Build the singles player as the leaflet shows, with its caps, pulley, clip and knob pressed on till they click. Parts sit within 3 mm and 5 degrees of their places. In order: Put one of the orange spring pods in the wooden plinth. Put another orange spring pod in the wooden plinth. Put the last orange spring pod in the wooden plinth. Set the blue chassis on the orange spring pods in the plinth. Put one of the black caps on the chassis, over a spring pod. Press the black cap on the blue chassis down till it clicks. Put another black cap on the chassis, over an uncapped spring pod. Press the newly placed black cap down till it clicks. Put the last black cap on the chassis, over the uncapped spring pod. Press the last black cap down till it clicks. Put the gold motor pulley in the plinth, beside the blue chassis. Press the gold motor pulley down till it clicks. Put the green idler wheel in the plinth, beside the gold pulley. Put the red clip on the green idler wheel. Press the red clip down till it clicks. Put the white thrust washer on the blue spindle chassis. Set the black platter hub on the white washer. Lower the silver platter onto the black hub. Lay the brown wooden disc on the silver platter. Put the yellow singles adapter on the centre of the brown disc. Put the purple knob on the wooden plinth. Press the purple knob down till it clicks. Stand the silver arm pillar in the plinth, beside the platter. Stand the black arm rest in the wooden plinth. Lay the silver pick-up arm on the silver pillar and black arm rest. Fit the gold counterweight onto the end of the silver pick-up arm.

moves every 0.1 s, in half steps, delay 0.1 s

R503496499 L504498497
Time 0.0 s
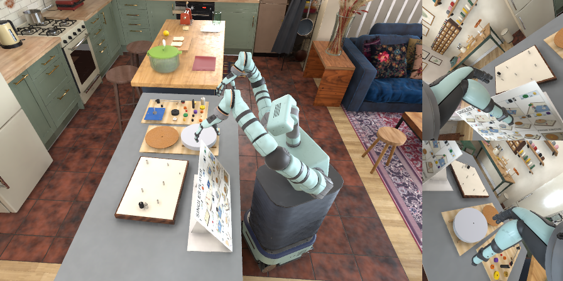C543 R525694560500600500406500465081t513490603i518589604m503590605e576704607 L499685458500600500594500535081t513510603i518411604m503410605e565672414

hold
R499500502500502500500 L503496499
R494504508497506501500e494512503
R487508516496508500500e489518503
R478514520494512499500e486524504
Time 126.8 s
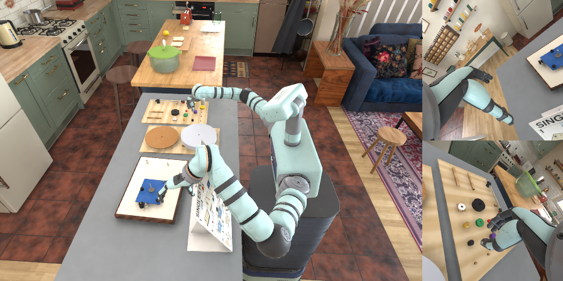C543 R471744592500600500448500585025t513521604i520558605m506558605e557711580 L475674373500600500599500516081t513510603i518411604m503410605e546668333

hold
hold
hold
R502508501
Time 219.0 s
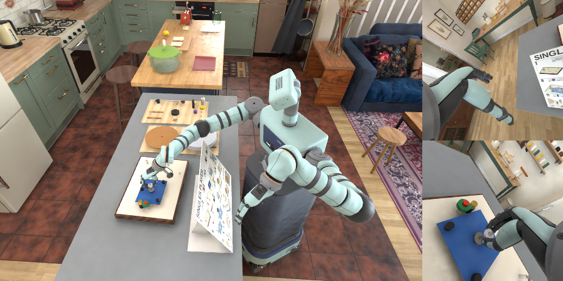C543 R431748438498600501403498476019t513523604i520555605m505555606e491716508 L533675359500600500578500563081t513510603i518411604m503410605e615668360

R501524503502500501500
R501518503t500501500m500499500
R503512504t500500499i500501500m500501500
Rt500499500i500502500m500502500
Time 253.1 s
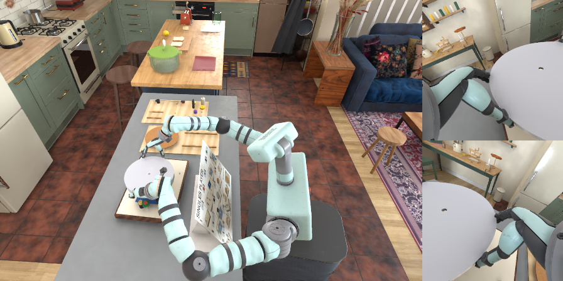C543 R434726461499591459400503509081t507490601i520592603m506590605e520712510 L434726410499591542600497508081t512513602i520410604m505411605e494709331

Lt523484502
Lt523484502
R509492480 Lt523485502
R504496484498496504500i511487502 L499496520503502499500t522485502
R500500491498500504500 L489502526503506499500t522485502
R499514493497504501500i511487502 L482516529503510499500t522485502i506515503
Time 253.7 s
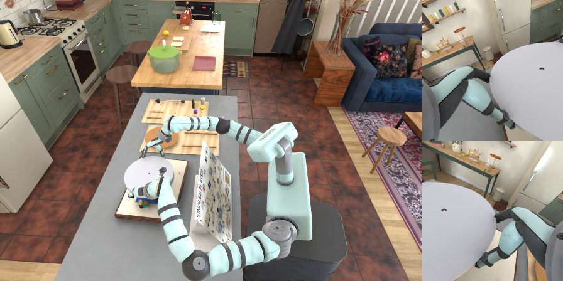C543 R433726462499591459401503510081t506489601i520591603m506590605e520712510 L433726410499591542600498508081t513515601i520412604m505411605e494709332

R502530492497506501500i511488502 L479530530503512499500
R507540488499506502500i511488502 L484540525503512499500t522485502
R511542483498504504500i511488502 L493544521503512499500
R511538479498500504500i511488502 L502538517
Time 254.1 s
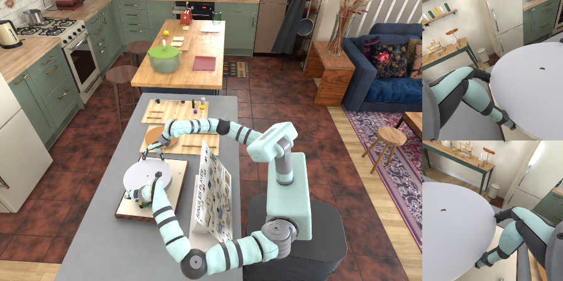C543 R432735464495591459402504519081t506489601i521591604m506590605e520715512 L427734413503591542600498498081t514516601i520412605m505411605e492715335

R510530478i511489502 L508530515
R507518479 L509520516t522484503
R507510479 L509510516
R507502479i510489502 L507502517
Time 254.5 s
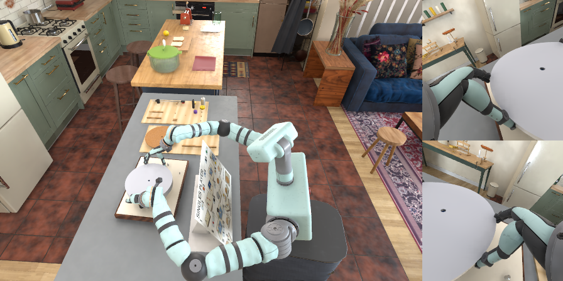C543 R433742464494591459402503521081t506489601i521590604m506590605e521720514 L427742413503591542600498497081t514516601i520412605m505411605e492719334

Ri510489502 L507498517t521483503
R506494480i510489502 Lt519483504
Ri510490502 L509492516t519483504
Ri510490502 Lt519482504
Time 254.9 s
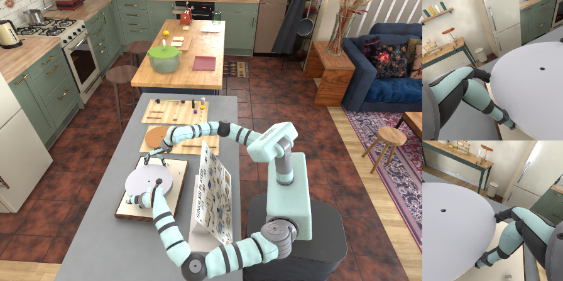C543 R433743464494591459402503521081t507489601i521590604m506590605e522720515 L427743413503591542600498497081t513516601i520412605m505411605e492720334

Ri510490502
Ri510490502 Lt519482504i505515503
Ri510490502 Lt519481504
Ri510490502
Ri510491502 Lt519481504
Ri510491502 Lt519480504
Ri510491502
Ri510491502 Lt519480504
Lt519479504
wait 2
Lt519479504
Lt519478504
Ri509491501
Ri509492501
Lt519478504
hold
Lt519477504
hold
Ri509491502
Ri509491502
Ri509491502 Lt519477504
Ri509491502
Ri509491502
Ri509491502 Lt520477504
Ri509491502
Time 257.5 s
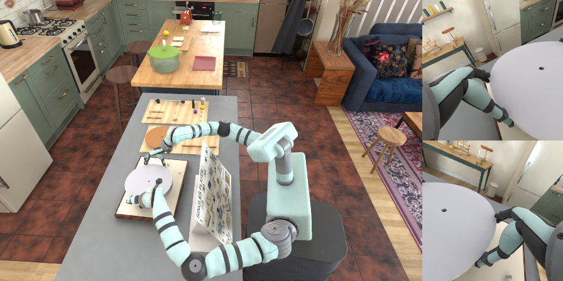C543 R433743464494591459402503521081t507490601i520591603m506590605e522721515 L427743413504591542600497497081t512512602i520410604m505411605e492720334

Ri509491502 Lt520476504
Ri509491502
Ri509491502
Ri509491502
Ri509491502
Ri509491502
Ri509491502 Li504517504
Ri509491502 Lt521476503
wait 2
Ri509490502
Ri509490502
Ri509490502
Ri509490502
Ri509490502
R507492479i509490502
R511494476i509490502 L511492513t522477502
R513496475i509490502 L514494512
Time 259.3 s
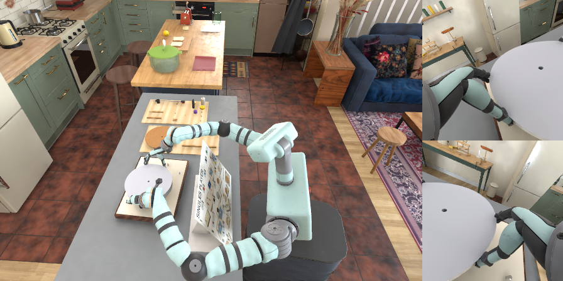C543 R433743464494591459402503521081t507490601i520592603m506590605e522721515 L427743413504591542600497496081t512511603i520409603m505411605e492720334

R512500477i509489502 L513500514
R509504480i509489502 L510504515
R506504480i509489502 L508504515
R506502480i509489502 L505500516
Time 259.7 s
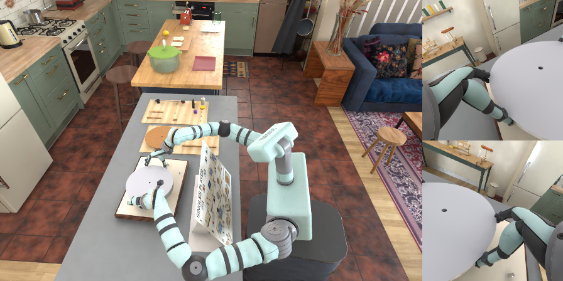C543 R434745464494591459402503521081t507490601i520592603m506590605e522721515 L428745412504591542600497496081t512511603i520409603m505411605e493721333

R507502479i509489502 L508500515
R507500479i509489502 L508500515
R507498479 Lt523477503
R506496480 L508494515t523478503
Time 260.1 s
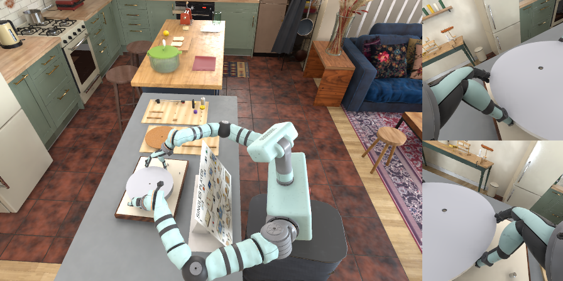C543 R434747464494591459402503521081t507490601i520592603m506590605e522723515 L428747412504591542600497496081t512511603i520409603m505411605e493722333

Lt523479503
hold
Ri509489502
Ri509489502
Ri509488502 Lt522479503
hold
Lt522478502
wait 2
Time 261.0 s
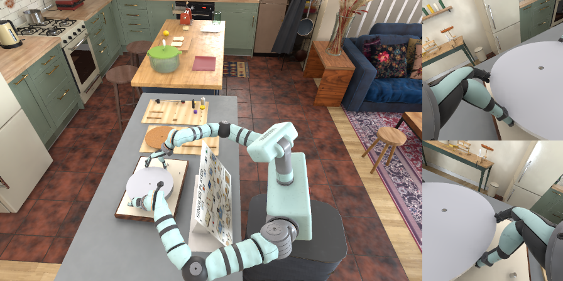C543 R434747464494591459402503521081t506490601i520592603m506590605e522723515 L428747412504591542600497496081t513512603i520410604m505411605e493722333

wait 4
Lt522477503
Lt521478503
Lt521479503
hold
hold
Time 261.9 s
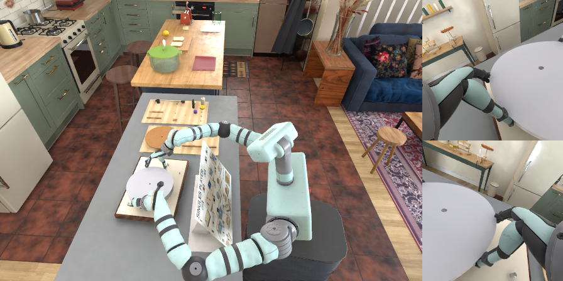C543 R434747464494591459402503521081t506490601i520591603m506590605e522723515 L428747412504591542600497496081t513512603i520410604m505411605e493722333

hold
Ri510488502
hold
hold
hold
Lt522478503
hold
Ri510488502
hold
hold
Ri510487502 Lt522477503
hold
hold
hold
hold
hold
hold
hold
Lt522476503
Ri510488502
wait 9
Lt522475503
hold
Lt522475502
hold
hold
hold
hold
hold
Lt521476503
Lt521477503
Lt522478503
hold
hold
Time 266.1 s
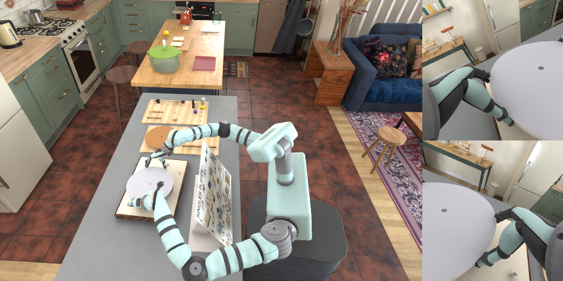C543 R434747464494591459402503521081t506490601i520591603m506590605e522723515 L428747412504591542600497497081t512512603i520409604m505411605e493722333

hold
hold
hold
Ri510488502 Lt522478502
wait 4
Lt521477503
hold
Lt521478503
Lt522479503
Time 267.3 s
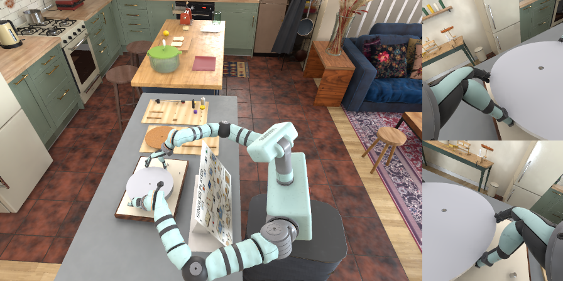C543 R434747464494591459402503521081t506490601i520591603m506590605e522723515 L428747412504591542600497497081t512512603i520409604m505411605e493722333

hold
R507494479 L508492515
R507502479 L508500515
R509508480 L508508515
R509510480 L508512515
R508508481 L508508515t522478503
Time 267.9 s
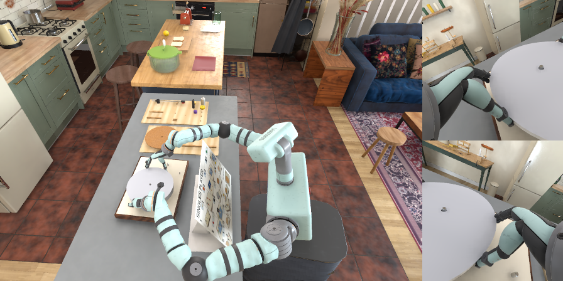C543 R434749464494591459402503521081t507490601i520591603m506590605e522724516 L428749412504591542600497496081t512512603i520410604m505411605e493723332

R507502490i511488502 L506500506
R509494500 L506494494
R510492510i509488502 L504492484t520478502
R510490515i507491501 L501490480i501514503
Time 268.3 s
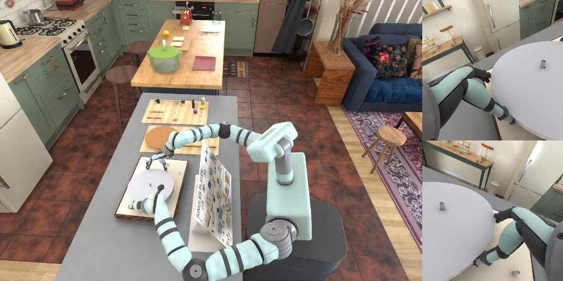C543 R434751465494591459402503520081t511490602i523589604m506590605e523725517 L428751411504591542600497496081t517510604i522412605m505411605e493725331

R507478508t501501501i507495500 L501478489t514487500i501508501
R504468500t497497501i504501498 L501462498t510494500i499500500
R504464497i502505498 L501440503500500500500t507500499i497488498
R504468497t500497500i501507497 L497424501500502500500t498507499i497486497
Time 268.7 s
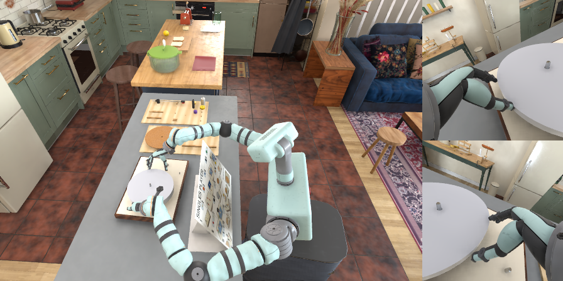C543 R435748467494591458402503519080t515492603i527579607m506590605e524724518 L428747408504590543600498496064t527495606i524426608m505411605e494723329

R503480499t499499500i496509498 L483410498500504500500t489515498i497489497
Ri493508498 L466406495500506500500t487514498
L448424495500506500500t488509498
Ri496503499 L441452496500506500500t492504499
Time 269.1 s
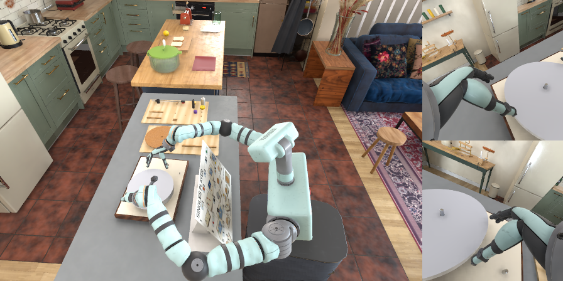C543 R435744467495591458402502518081t513489603i524586605m506590605e524722518 L424729408506590542600497492081t521506605i520413605m505411605e492714335

L453476495
R503494499 L469490495
L486494497
hold
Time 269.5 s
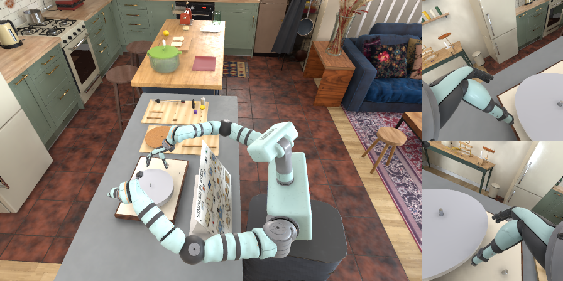C543 R435745467495591458402503518081t513489603i520589604m506590605e524722518 L413723407508590542599496489081t513510603i520413605m505411605e490710345

hold
L503498499499500502500
hold
hold
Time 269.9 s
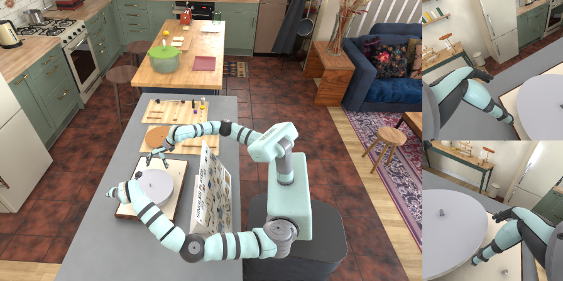C543 R435744467495591458402502518081t513489603i520589604m506590605e524722518 L412723407507591542599497489081t513510603i520413605m505411605e490710346

hold
hold
L505494498
R502496496
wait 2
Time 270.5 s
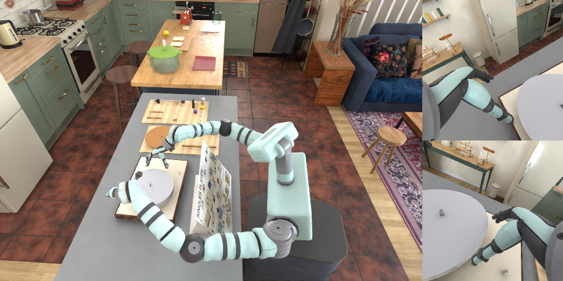C543 R435744467495591458402502518081t513489603i520589604m506590605e524722518 L412723407507591542599497490081t513510603i520413605m505411605e490710346

hold
Le501490503
Re497496496 L504496500e504472497
Le509462496
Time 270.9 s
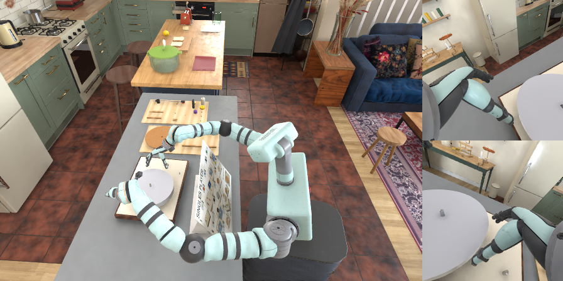C543 R435744467495591458402503518081t513489603i520589604m506590605e523722517 L412723407507591542599497489081t513510603i520413605m505411605e490709345

Le509458500
Le509460505
Le510460507
Le509460512
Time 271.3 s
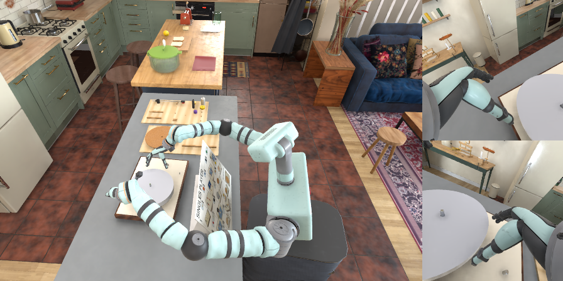C543 R435744467495591458402502518081t513489603i520589604m506590605e524721518 L412723407507591542599497489081t513510603i520413605m505411605e492700343

Le508464515
Re495500493 Le508466518
Le509470521
Le507476522
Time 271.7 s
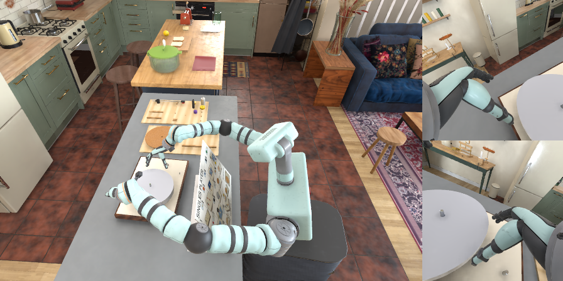C543 R435744467495591458402502518081t513489603i520589604m506590605e524721518 L412723407507591542599497489081t513510603i520413605m505411605e495690345

hold
hold
hold
hold
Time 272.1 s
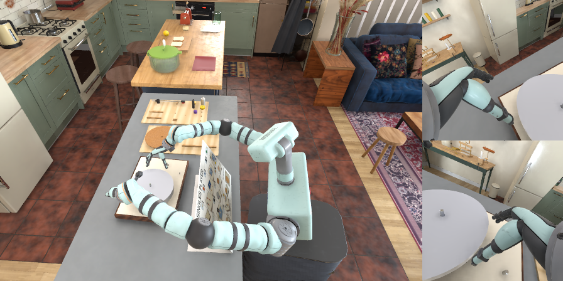C543 R435744467495591458402502518081t513489603i520589604m506590605e524721518 L412723407507591542599497490081t513510603i520413605m505411605e497686347

hold
B500496501
B501487504
B502475508
B503463511
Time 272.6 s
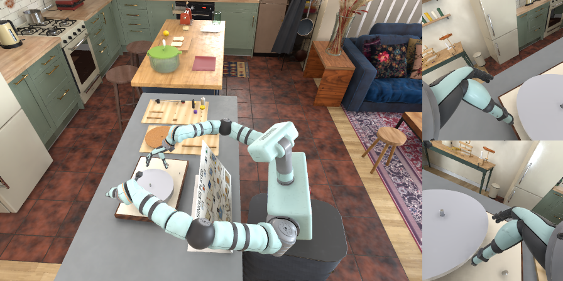C543 R435744467495591459402502518081t513489603i520589604m506590605e523721520 L413723407507590542599497490081t513510603i520413605m505411605e497686348

B504453514
B505445516
B505441517
R503496499 B505439518
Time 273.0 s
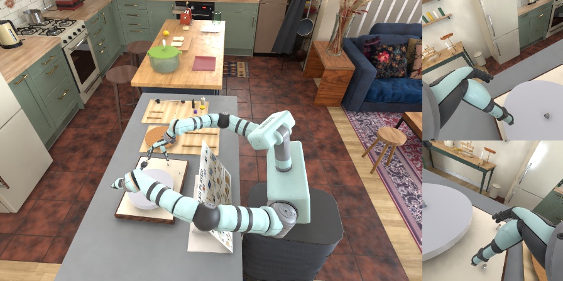C543 R435744481496591458401502514081t513489603i520589604m506590605e521721536 L415723420505591542600497494081t513510603i520413605m505411605e502686364

B505439518
B505443517
B505451515
B504459512
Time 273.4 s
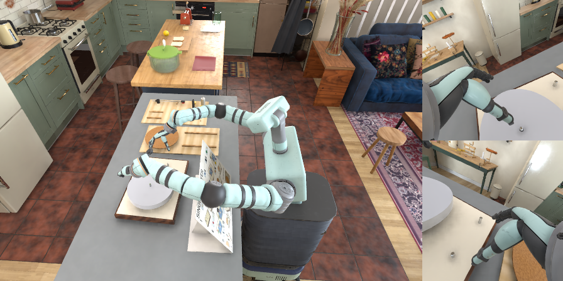C543 R433744499499591458400502508081t513489603i520589604m506590605e516721558 L417723437503591542600497500081t513510603i520413605m505411605e507686385

B502470509
B501483505
B500493502
B499490503
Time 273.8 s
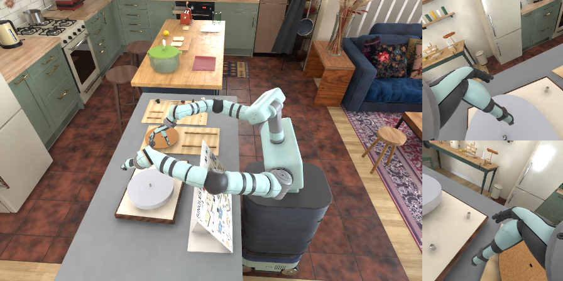C543 R432744508500590457400503505081t513489603i520589604m506590605e514721569 L418723446502591542600497502081t513510603i520413605m505411605e509686396

B499479506
B499467510
B498456514
B497447516
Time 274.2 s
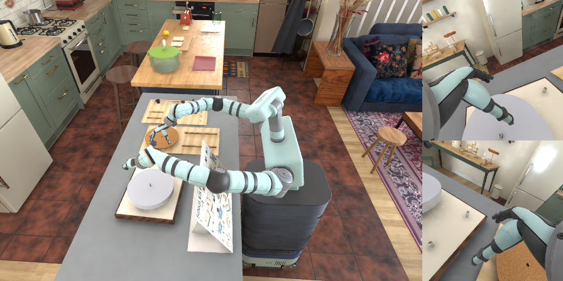C543 R432744511501591458400502503081t513489603i520589604m506590605e513721576 L419723448501590543600497504081t513510603i520413605m505411605e511686403

B497441518
B497439519
B497439519
B498441518
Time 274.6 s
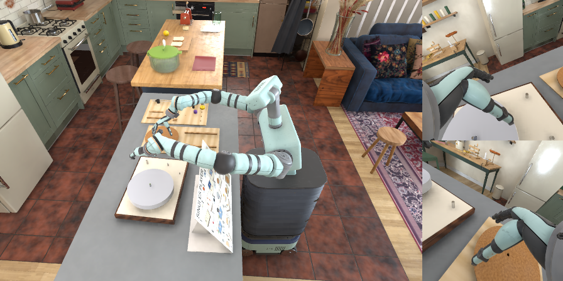C543 R433744529503591458400502498081t513489603i520589604m506590605e510721596 L423723465498591542599497510081t513510603i520413605m505411605e518686423

B498447516
B498455513
L504498493 B498465510
L506498489502500501500 B498476507
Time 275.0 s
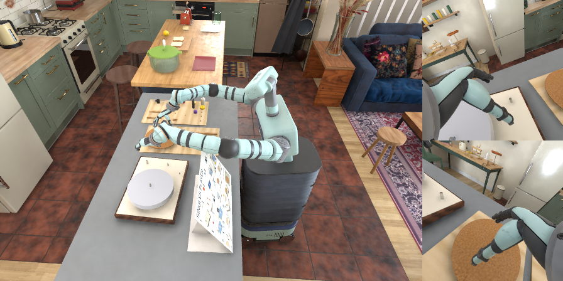C543 R432744544505590458400503493081t513489603i520589604m506590605e506721615 L426723481496591542599497515081t513510603i520413605m505411605e522686442

L505498491 B499489504
B499493503
B497485504
B495473508
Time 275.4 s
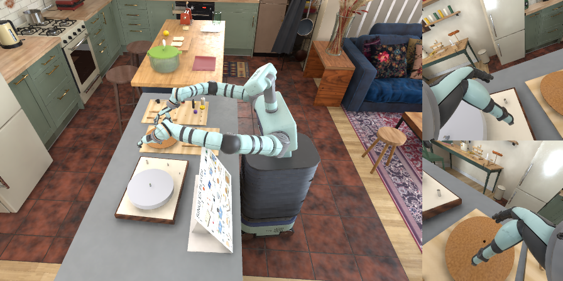C543 R433744548506591458400502491081t513489603i520589604m506590605e505721620 L427723483495590543599497516081t513510603i520413605m505411605e524686448

B493461512
B491452515
B490445517
B489441518
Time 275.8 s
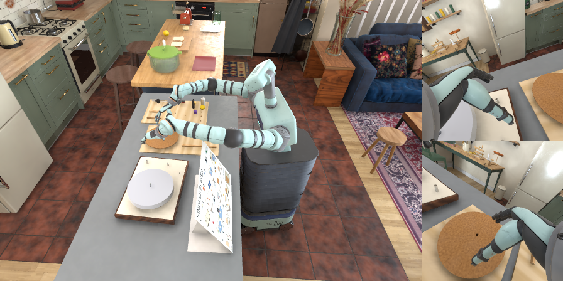C543 R434744559507591458401502488081t513489603i520589604m506590605e504721634 L430723494494590542598497520081t513510603i520413605m505411605e529686462

B489439519
B489441518
B490446516
B492453514
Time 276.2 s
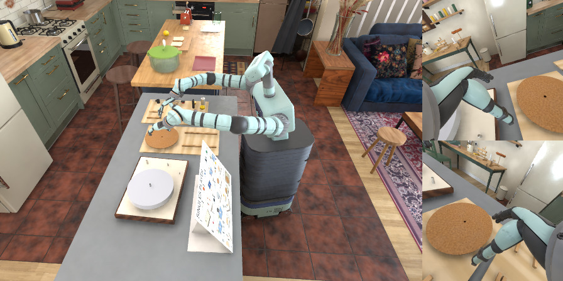C543 R435744573509591459402502483081t513489603i520589604m506590605e501721654 L435723509492590542597497524081t513510603i520413605m505411605e535686484

B493463512
B495474508
B497486504
hold
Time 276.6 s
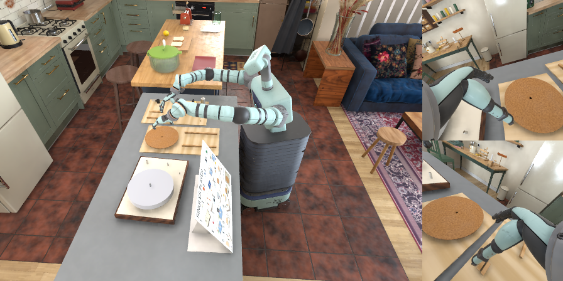C543 R436744586511590459402502479081t513489603i520589604m506590605e498721667 L438723522490591541596497528081t513510603i520413605m505411605e539687498

hold
hold
hold
hold
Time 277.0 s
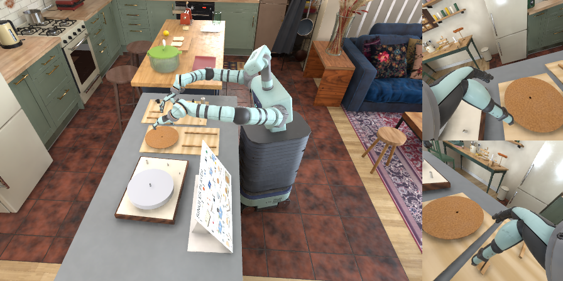C543 R436744586511591460402502479081t513489603i520589604m506590605e498721668 L438723522490590542596497529081t513510603i520413605m505411605e539686499

hold
hold
hold
R495496493 L494504494
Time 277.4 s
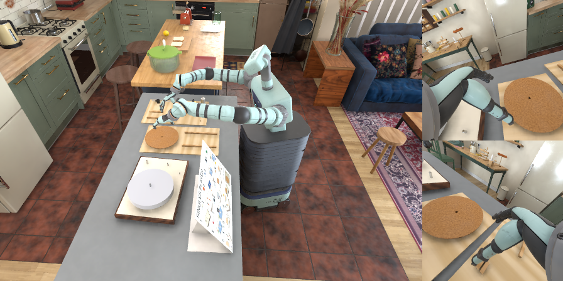C543 R436744587511591459402502479081t513489603i520589604m506590605e498721668 L438723523490590541596497529081t513510603i520413605m505411605e539686499

R485498485500502500500 L484516491
R472502476500504500500 L478542490500502500500
R462506468500506500500 L481566490
R457520461501508503500 L486584492499502502500
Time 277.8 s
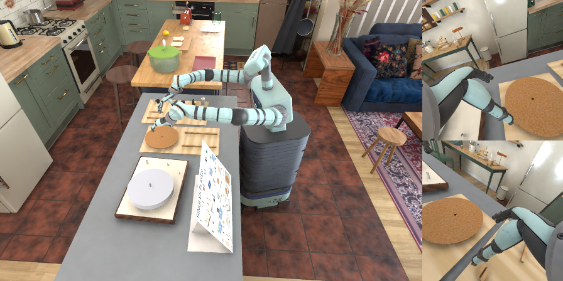C543 R432744584511591459402503480081t513489603i520589604m506590605e497721662 L435728521491591541596497528081t513510603i520413605m505411605e536691501

R459530462501508503500 L492592494499504502500
R471542473499508502500 L499586497
R483546484499508502500 L502574501e484542505
R494542494501506503500 L503560504500502500500e488536509
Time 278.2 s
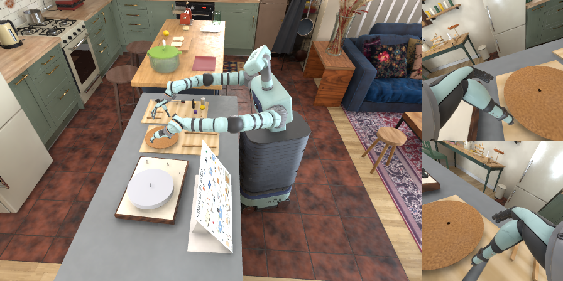C543 R423752576509591459401503485081t513489603i520589604m506590605e496723649 L432748519491591542597497526081t513510603i520413605m505411605e533702500

R501534498501504503500 L504546502
R502524501 L504534502
R502514501 L504520502
L504508500
